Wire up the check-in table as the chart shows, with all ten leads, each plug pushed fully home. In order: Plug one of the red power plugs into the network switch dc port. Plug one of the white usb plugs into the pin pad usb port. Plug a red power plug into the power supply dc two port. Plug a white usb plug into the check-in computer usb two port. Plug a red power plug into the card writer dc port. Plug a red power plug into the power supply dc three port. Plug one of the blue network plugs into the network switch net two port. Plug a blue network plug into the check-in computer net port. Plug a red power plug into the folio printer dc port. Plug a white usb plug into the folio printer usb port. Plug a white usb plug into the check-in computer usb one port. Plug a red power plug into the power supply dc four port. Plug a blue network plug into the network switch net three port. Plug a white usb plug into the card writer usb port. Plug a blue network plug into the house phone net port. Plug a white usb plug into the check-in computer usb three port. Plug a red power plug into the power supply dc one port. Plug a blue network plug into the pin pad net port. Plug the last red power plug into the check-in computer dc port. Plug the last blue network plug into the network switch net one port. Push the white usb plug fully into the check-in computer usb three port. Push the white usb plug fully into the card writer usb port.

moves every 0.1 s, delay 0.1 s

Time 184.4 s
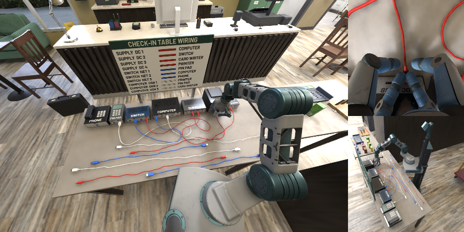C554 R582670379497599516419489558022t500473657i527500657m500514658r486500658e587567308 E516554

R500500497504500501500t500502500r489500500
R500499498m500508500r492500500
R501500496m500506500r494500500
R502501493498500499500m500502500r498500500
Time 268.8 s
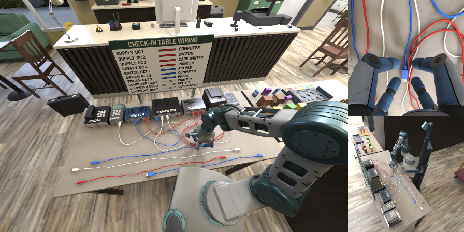C554 R543665318499600500556500583037t500472658i528500658m500528658r472500658e576551276 E516554

hold
hold
R514501504505501510500
R528503508510503520500
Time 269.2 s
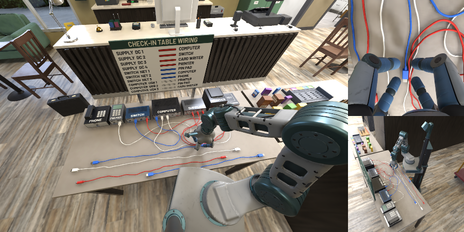C554 R547665319491599505557501582037t500472658i528500658m500528658r472500658e579551273 E516554

R537503508513505525500
R535505509514506525500
R527509508511506519500
R520514505508504513500e516512504
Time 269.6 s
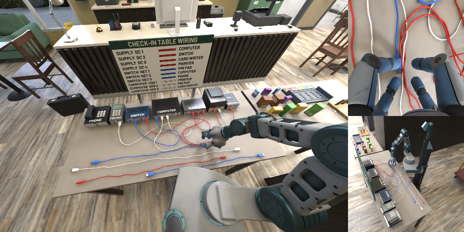C554 R558668323463590523562506578037t500472658i528500658m500528658r472500658e590551267 E516554

R510515503
R502513501
R497508506
R493503511500501500500
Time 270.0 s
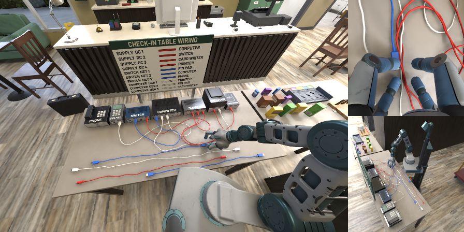C554 R559673325460588525562506578037t500472658i528500658m500528658r472500658e592555271 E516554

R489500517
R487500520
R487500521
R488500518
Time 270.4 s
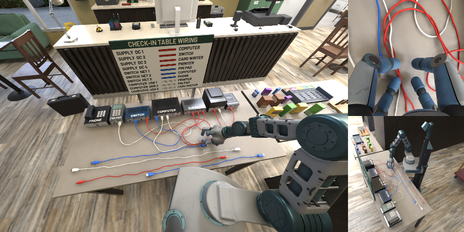C554 R554673333460588525563506577037t500472658i528500658m500528658r472500658e590556277 E516554

R490500514
R493498510
R497489502
R498479493499499499500
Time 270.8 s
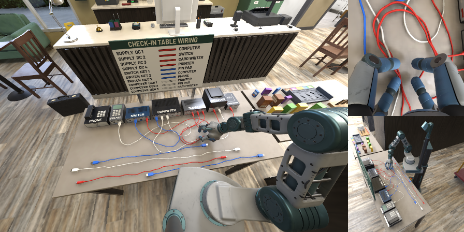C554 R551671337460588525563506577037t500472658i528500658m500528658r472500658e589556279 E516554

R493481482495498492500
R487489474491496484500
R483495472488496479500
R484496472487497477500
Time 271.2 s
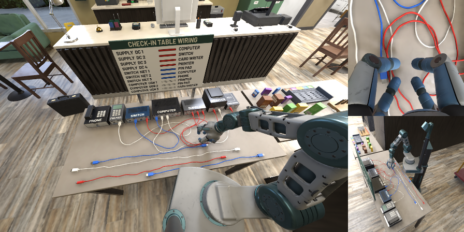C554 R548665327477596514560503580037t500472658i528500658m500528658r472500658e584551272 E516554

R486497476488498480500
R489498482491499484500
R494499489495500490500
R498500496498500496500
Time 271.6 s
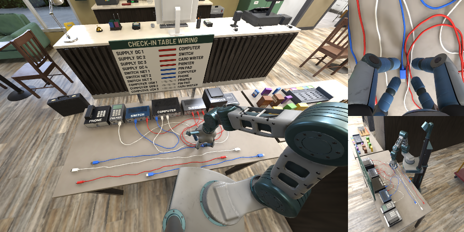C554 R544664319499600501559500580037t500472658i528500658m500528658r472500658e577551275 E516554

hold
hold
R504506501491499505500
R509511502483498510500
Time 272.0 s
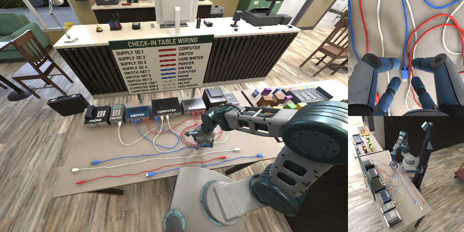C554 R544665319497600496559505581037t500472658i528500658m500528658r472500658e577552278 E516554

R509514504481498512500
R505514503483498511500
R502512501490498507500
R501510500
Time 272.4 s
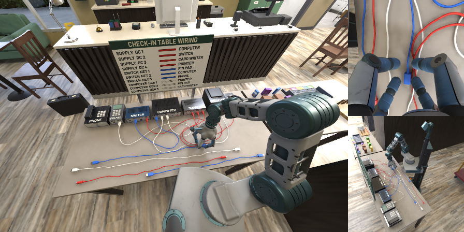C554 R546671319484595473554531578037t500472658i528500658m500528658r472500658e579558291 E516554

R501505493
R502502487
R502500486
R502498488500501499500
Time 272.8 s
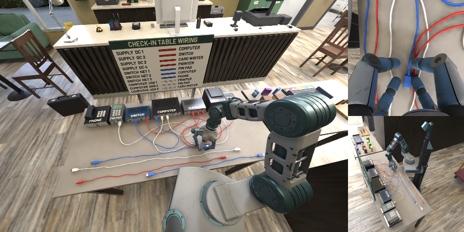C554 R547672315483595473554531578037t500472658i528500658m500528658r472500658e579557290 E516554

R500490493505501496500
R498483498511501493500
R493482499517502490500
R491485498520502488500
